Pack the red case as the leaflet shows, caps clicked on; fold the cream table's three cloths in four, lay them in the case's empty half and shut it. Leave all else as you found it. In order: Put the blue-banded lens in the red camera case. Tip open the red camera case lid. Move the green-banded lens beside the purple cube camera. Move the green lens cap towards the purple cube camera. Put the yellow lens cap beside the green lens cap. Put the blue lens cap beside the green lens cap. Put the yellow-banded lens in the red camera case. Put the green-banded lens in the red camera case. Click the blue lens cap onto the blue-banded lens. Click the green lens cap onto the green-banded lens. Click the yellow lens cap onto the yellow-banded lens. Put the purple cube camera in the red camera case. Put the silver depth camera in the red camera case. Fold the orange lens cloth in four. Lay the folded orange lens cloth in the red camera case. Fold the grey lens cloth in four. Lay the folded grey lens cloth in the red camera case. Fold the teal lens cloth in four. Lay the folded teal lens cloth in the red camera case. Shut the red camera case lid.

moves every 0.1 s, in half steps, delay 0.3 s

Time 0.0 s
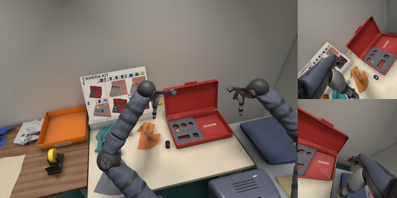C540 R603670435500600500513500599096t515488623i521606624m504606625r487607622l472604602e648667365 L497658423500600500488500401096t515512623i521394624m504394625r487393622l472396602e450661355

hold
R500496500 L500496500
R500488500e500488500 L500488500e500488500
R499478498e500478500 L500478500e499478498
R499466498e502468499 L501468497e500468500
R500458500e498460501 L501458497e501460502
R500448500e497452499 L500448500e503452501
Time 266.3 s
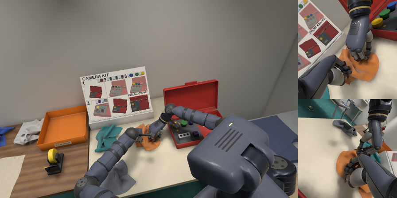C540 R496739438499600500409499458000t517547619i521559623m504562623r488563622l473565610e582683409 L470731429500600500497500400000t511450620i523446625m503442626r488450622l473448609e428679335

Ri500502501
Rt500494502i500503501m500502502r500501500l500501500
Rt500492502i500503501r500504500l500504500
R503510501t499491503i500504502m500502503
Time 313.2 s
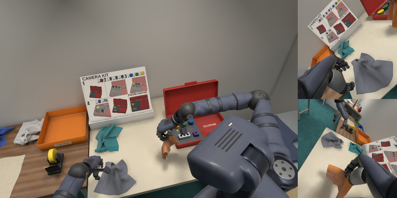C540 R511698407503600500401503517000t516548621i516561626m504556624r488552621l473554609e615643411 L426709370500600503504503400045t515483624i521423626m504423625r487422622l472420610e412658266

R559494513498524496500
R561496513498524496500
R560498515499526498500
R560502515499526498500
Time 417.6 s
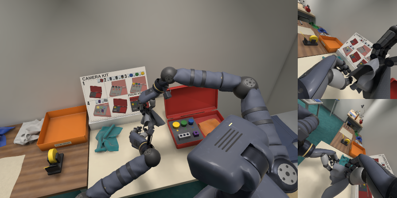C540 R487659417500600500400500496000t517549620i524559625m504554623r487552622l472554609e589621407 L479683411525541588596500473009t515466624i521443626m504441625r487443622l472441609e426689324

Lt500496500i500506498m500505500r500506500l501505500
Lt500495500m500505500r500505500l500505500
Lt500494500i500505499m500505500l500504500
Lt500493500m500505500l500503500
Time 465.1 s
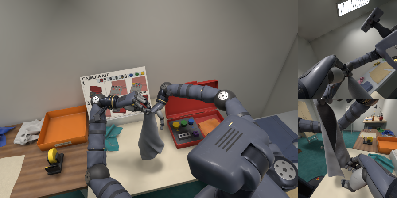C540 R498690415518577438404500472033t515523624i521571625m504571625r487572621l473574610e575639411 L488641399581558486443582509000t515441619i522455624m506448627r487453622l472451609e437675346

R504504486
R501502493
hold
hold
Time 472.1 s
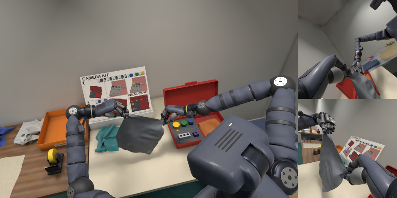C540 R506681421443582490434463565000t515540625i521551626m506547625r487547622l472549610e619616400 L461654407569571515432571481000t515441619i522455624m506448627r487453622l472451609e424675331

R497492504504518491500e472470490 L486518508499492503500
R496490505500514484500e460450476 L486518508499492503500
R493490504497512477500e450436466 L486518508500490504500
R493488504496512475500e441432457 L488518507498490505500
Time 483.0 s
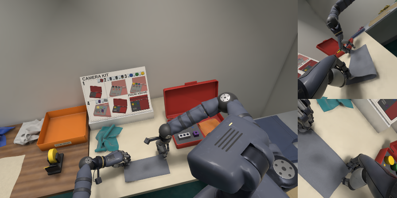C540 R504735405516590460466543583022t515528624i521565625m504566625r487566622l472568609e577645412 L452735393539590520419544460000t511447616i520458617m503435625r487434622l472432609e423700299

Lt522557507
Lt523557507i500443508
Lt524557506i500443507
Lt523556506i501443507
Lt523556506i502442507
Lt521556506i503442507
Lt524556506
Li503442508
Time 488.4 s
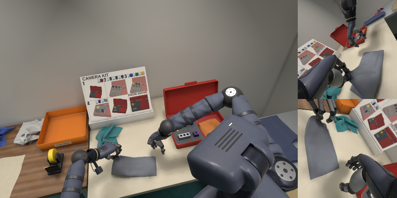C540 R497720406515598484430522568056t515511624i521582625m504582626r487583622l472585610e581635411 L441715395519596519438527426000t511451617i520461617m504426625r488426622l472424609e415686291

R487500484503466510500t500497500i500503500m500502500r500503500l500502500 L485486506491468505500t514566503
R485498485502466508500 L485488506490468503500e494480501
R485500485502468508500t500498500i500502500m500502500r500503500l500502499 L488492507490466503500t513566503i502437507
R484500483503468510500 L488494507490466503500t512566503
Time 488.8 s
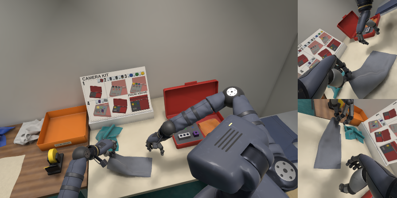C540 R494720403511599490414515549062t515508624i521585625m504585626r487585622l472588610e582637412 L437711396509598516456518412000t511451618i520461617m504424625r487424622l472422609e413682291

R486500483503468510500t500498500i500502500m500503500r500502500l500502499 L488494507492468502500t511566503
R487498484503468510500i500502500l500504499 L488492507492468502500
R487500484503468510500t500497500i500503500m500503500r500502500l500506498 L486492508490468503500t501492500i500503499
R485500485505468509500e498506501 L486492508490468503500t496474503i499521501
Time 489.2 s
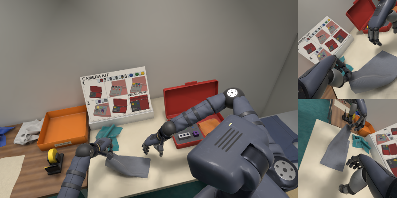C540 R490720400507600494404509527066t514506624i521587625m504587625r487588622l473587610e583639412 L434710397504599511478511403066t519500625i521413627m504424625r487424622l472422609e413679292

R485500485505468509500t501497500i500502500m500502500r500503500e496506500 L488494507492470502500t496473502i499521501
R484500483502466508500l499502499e496514502 L493496504494478501500t496485499i500511500
R487500484502470508500t500498500i500502500m500502500l499503499e499516503 L496498502496488502500
R493500490501478506500t500499500i500501500m500501500 L498498501t498497500
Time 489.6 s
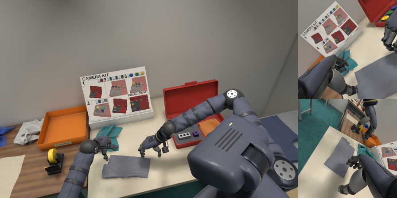C540 R487720397501600499400502503071t515504625i521590625m504590625r487590622l473591608e583641413 L430708399501600505502504400052t518489625i521420626m504424625r487424622l472422609e413679296

R496500493500488504500
L500500500500500500500
R499500498500498500500
R500500500
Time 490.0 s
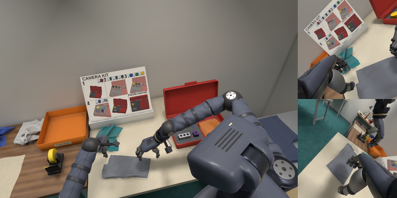C540 R485720394498600499401497487074t515502625i521592625m504592625r487592622l472593608e583643413 L430708399500600503507503400044t515483625i521424626m504424625r487424622l472422609e413679297

hold
hold
hold
L500504500500508500500
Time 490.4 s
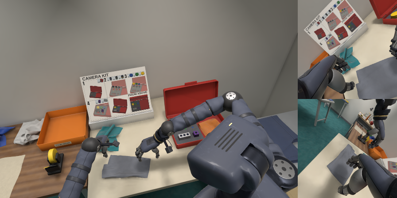C540 R484720394497600499401497485074t515502625i521592625m504592625r487592622l472594607e583644413 L430708399500600503507503400043t515482625i521424626m504424625r487424622l472422609e413679297

L499508498500518500500
L498512496500524500500
L496514497502530499500t500499500i500501500
L496516497502532499500
L496516497502532499500
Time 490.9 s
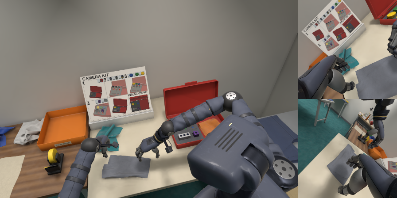C540 R484720394497600499401497485074t515502625i521592625m504592625r487592622l472594607e583644413 L430709399500600503499503400043t515482625i521424626m504424625r487424622l472422609e413679297

L498516496501532497500
L499516498501534497500i500501500m500501500r500501500l500501500
L499516498500534500500
L499516498500532500500
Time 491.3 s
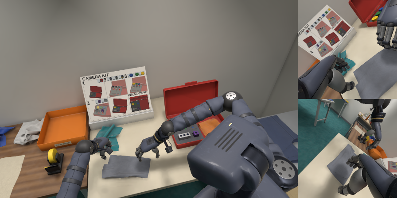C540 R484720394497600499401497485074t515502625i521592625m504592625r487592622l472594607e583644413 L429713398501600504475504403042t515482625i521425626m504424625r487424622l472422609e413680296

L498516496502532499500
L496516497502532499500t500499500
L498516496500532500500
L499516498500534500500
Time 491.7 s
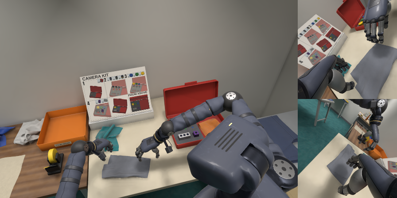C540 R484720394497600499401497485074t515502625i521592625m504592625r487592622l472594607e583644413 L429716398503600503455504411041t515482625i521425626m504425625r487425622l472423609e414682298

L497516499502534499500
L497516499502532499500i500501500m500501500r500501500
L498516496500532500500
L498516496500532500500
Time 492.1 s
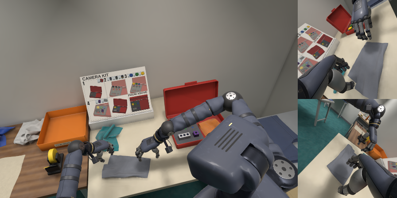C540 R484720394497600499401497485074t515502625i521592625m504592625r487592622l472594607e583644413 L428720397505600503432506427041t515481625i521425626m504425625r487425622l472423609e416684303

L499516498500532500500
L498516496500532500500t500499500l500501500e507496530
L498516496502534499500
L496518497502532499500
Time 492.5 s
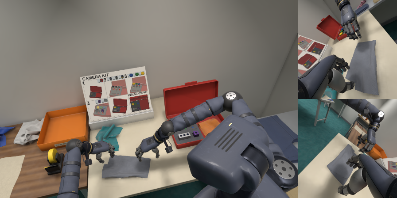C540 R484720394497600499401497485074t515502625i521592625m504592625r487592622l472594607e583644413 L428723397506600503417506445040t515481625i521426626m504426625r487426622l472423609e418685310

L497522499500528500500
L499530498500524500500
L500536500500514500500
L500540500
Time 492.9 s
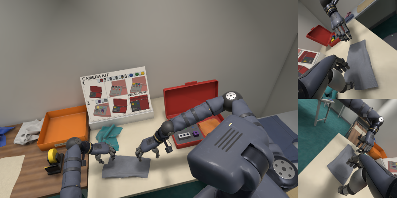C540 R484720394497600499401497485074t515502625i521592625m504592625r487592622l472594607e583644413 L427727396507600503406508467039t515480625i521426626m504426625r487426622l472424609e420685316

L500532500
L500522500
L500510500
hold
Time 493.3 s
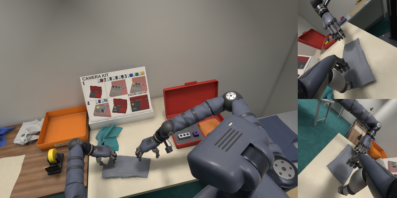C540 R484720394497600499401497485074t515502625i521592625m504592625r487592622l472594607e583644413 L427734396508600502403508475039t515480625i521426626m504426625r487426622l472424609e422687319

hold
hold
L500502500
hold
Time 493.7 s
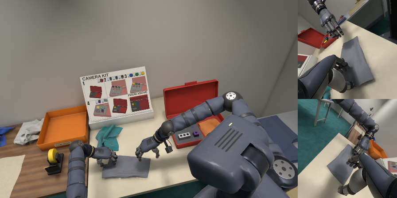C540 R484720394497600499401497485074t515502625i521592625m504592625r487592622l472594607e583644413 L427737396507600502403508475039t515480625i521426626m504426625r487426622l472424609e423688319

L502502499
L502502499
L500502500
L500502500
L500502500
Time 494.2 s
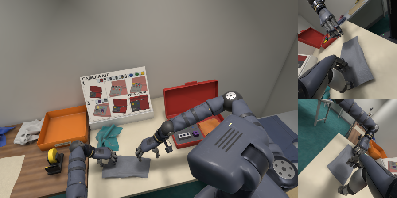C540 R484720394497600499401497485074t515502625i521592625m504592625r487592622l472594607e583644413 L427738396507600502403508475039t515480625i521426626m504426625r487426622l472424609e423688319

L500502500t500499500i500501500r500503500l500503500
L500504500t500493498i500504499m500502499r500507500l500507500
Lt501487497i500507498m500503499
Lt501484496i500508498m500504499
Lt501490498i500505499
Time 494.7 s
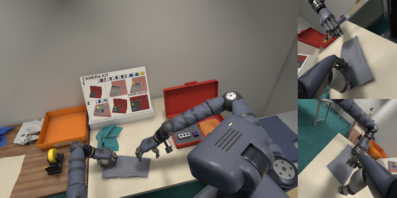C540 R484720394497600499401497485074t515502625i521592625m504592625r487592622l472594607e583644413 L427738396507600502403508475039t515480625i521427626m504426625r487426622l472424609e423688319

L502502499t500497500i500502500m500502500r500502500l500502500
L502502499t499503502i500500501r500503500
L500502500t499505502i500499501l500503500
L500504500m500501501r500502500
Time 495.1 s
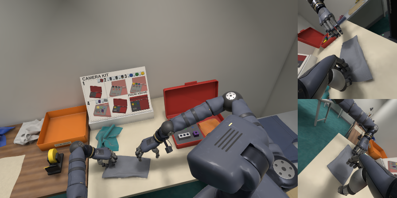C540 R484720394497600499401497485074t515502625i521592625m504592625r487592622l472594607e583644413 L427738396507600502403508475018t516465621i521435624m504430624r487432622l472431609e423688319

Lr500502500l500503500
Lt500505501
Lm500501500r500502500
L500506500r500501500
Lt499505502i500499501r500499500l500498500
Lt499507502i500497501m500499500r500495500l500495500
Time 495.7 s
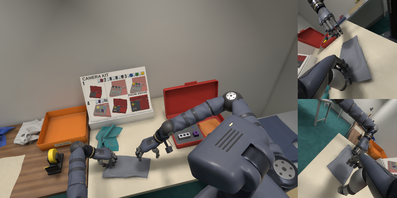C540 R485720394497600499401497485074t515502625i521592625m504592625r487592622l472594607e583644413 L428739396507600502403508475020t516468623i521434625m504432625r487438622l472435609e423689319

L497506499t499508501i500497500m500498500r500493500l500493500
Lt499509501i500497500r500494500
Lt500509501
Lt500505501i500500501r500502500l501502500
Lt500503501i500501500r500504500l501503500
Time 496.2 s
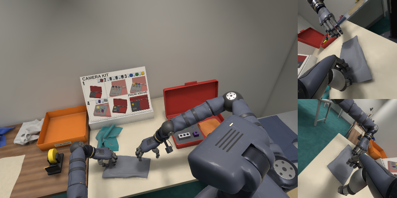C540 R485720394497600499401497485074t515502625i521592625m504592625r487592622l472594607e583644413 L427738396507600502403508475025t515470623i521431625m504430625r487431622l472429609e423689319

Lt501496500i500504499m500502500r500505500l500505500
Lt501490498i500507498m500504499
Lt502485496i500509498m500505499
Lt502480493i499511497m500506498r500502500l500502500
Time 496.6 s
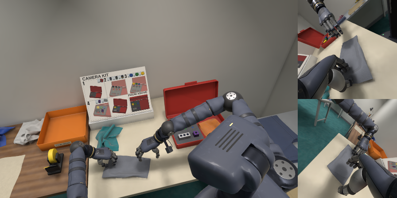C540 R485720394497600499401497485074t515502625i521592625m504592625r487592622l472594607e583644413 L427738396507600502403507475025t515471623i521432625m504430625r487434622l473431609e423689319

Lt502482493i499511497m500507498r500502500l500502500
Lt501489496r500503500l500503500
Lt501495499i500506499m500503500r500503500l500503500
L500504500t500499501i500504500m500501501r500503500l501503500
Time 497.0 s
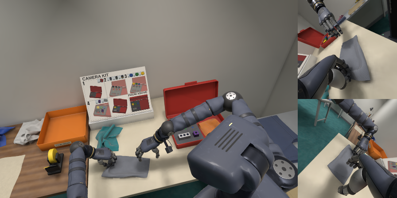C540 R484720394497600499401497485074t515502625i521592625m504592625r487592622l472594607e583644413 L427739396507600502403508475001t516455619i520440623m504437623r487437622l472435609e423689319

Lt500501501m500500501r500503500l501503500
Lt499503502i500503500r500503500l500503500
Li500502500m500500501r500503500l500503500
Lt500503502
Lt500499500i500503499m500501500r500502500
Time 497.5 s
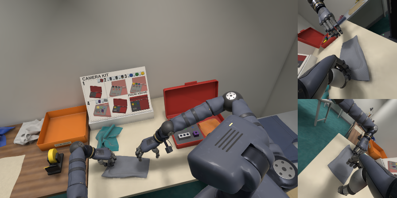C540 R485720394497600499401497485074t515502625i521592625m504592625r487592622l472594607e583644413 L427739396508600502403508475001t516457621i520441624m504440624r487442622l472440609e423689319

Lt502488495i500509497m500504499l500501500
Lt503477488i500515494m501508497l500501500
Lt503476488r500501500
Lt503477488i499516494r500501500l500501500
Lt503477488m500506498l500501500
Lt503477487i498517493r500502500l500502500
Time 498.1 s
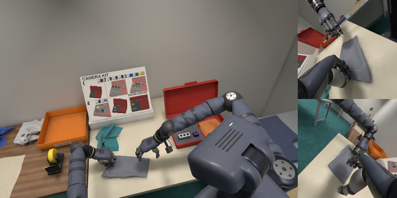C540 R485720394497600499401497485074t515502625i521592625m504592625r487592622l472594607e583644413 L427739396508600502403508475000t516455621i522442624m505444623r487444622l472442609e423689319

Li499518493
Lt503476487m500507497r500502500l500502500
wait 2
Lt503476487
hold
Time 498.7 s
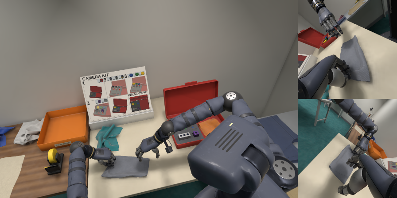C540 R485720394497600499401497485074t515502625i521592625m504592625r487592622l472594607e583644413 L427739396508600502403508475000t516454621i523442625m504445624r487447622l472445609e423689319

Li497518492
L499502498r500501500
L501496497l500501500
L502488499
L500482500
L500476500
L500472500
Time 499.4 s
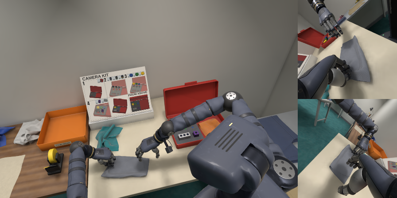C540 R484720394497600499401497485074t515502625i521592625m504592625r487592622l472594607e583644413 L427738396508600502403508475000t516454621i523442625m504445624r487448622l472446609e423688319

L500472500
L500472500
L500474500
L501476502
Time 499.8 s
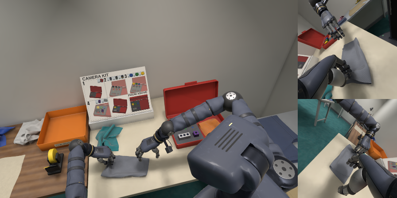C540 R484720394497600499401497485074t515502625i521592625m504592625r487592622l472594607e583644413 L427733396507600502403508475000t516453621i524442625m504445624r487448622l472446609e422687318

L501482502
hold
hold
hold
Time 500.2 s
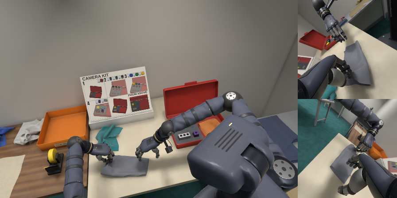C540 R484720394497600499401497485074t515502625i521592625m504592625r487592622l472594607e583644413 L427728396507600502403508475000t516453621i524442625m504445624r487448622l472446609e421685318

hold
hold
hold
hold
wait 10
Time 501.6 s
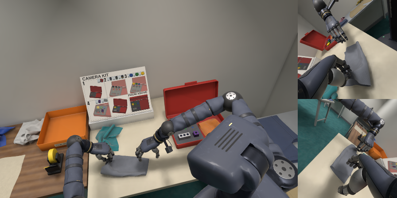C540 R484720394497600499401497485074t515502625i521592625m504592625r487592622l472594607e583644413 L427727396507600502403508475000t516453621i524442625m504445624r487448622l472446609e421685318

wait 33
L505500504500504500500
L509502509500506500500
L512504514499510503500
L514504517499512503500
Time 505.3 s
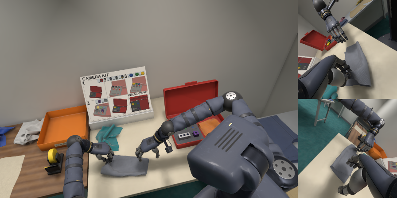C540 R484720394497600499401497485074t515502625i521592625m504592625r487592622l472594607e583644413 L428727396508600502403508476000t516453621i524442625m504445624r487448622l472446609e421685319

L518502520500512500500
L517504518500512500500
L515506519500512500500
L512508518501512502500
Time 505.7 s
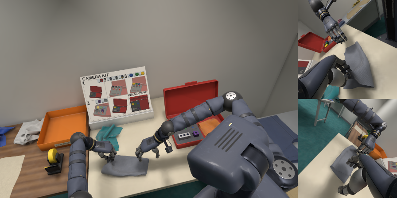C540 R484720394497600499401497485074t515502625i521592625m504592625r487592622l472594607e583644413 L431728400507600501402507484000t516453621i524442625m504445624r487448622l472446609e424684325

L509514518499510503500
L506518515500510500500
L503520514500510500500
L501520511500510500500
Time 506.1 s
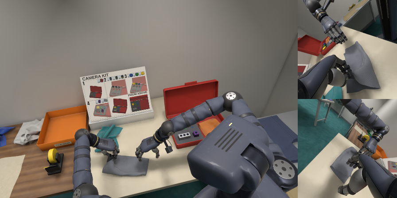C540 R484720394497600499401497485074t515502625i521592625m504592625r487592622l472594607e583644413 L433730404506600500400506492000t516453621i524442625m504445624r487448622l472446609e428684332

L502516508500508500500
L503510505
L501504502
hold
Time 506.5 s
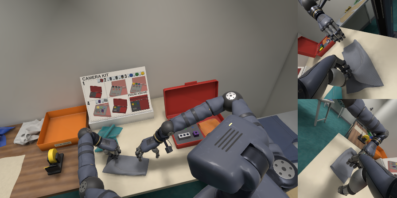C540 R484720394497600499401497485074t515502625i521592625m504592625r487592622l472594607e583644413 L434734406507600500400507499000t516453621i524442625m504445624r487448622l472446609e432683338

hold
hold
hold
hold
hold
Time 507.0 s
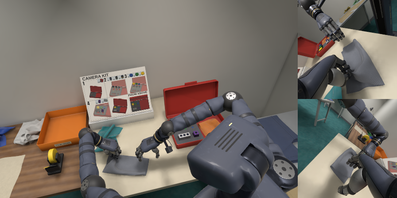C540 R484720394497600499401497485074t515502625i521592625m504592625r487592622l472594607e583644413 L434735407507600500400507500000t517453621i524442625m504445624r487448622l472446609e433683338

hold
hold
hold
hold
hold
hold
hold
hold
hold
hold
hold
hold
hold
hold
hold
hold
hold
hold
hold
hold
hold
hold
hold
hold
Li496519492
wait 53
R494502506t500501500i500499500m500498500r500499500l500498501
R483506511501502502500t500505500i500498500m500499500r500495500l500494502
R475512518t501516500i500492500m500496499
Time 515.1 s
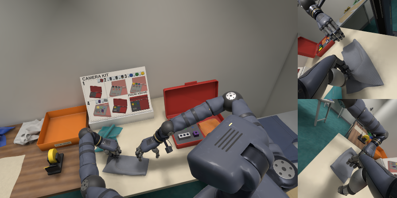C540 R484720394497600499401497485074t515502625i521592625m504592625r487592622l472594607e583644413 L434735407507600500400507500000t514453621i520441625m504445623r487448622l472446609e433683338

R471512522499502503500t500504500i500495500m500495500r500496500l500496501
R469512523t500503500i500495500m500495500r500495500l500496500
R469512523499502503500t499502500i500495500m500495501l500496500
R469512523t500503500m500495500r500495500l500496500
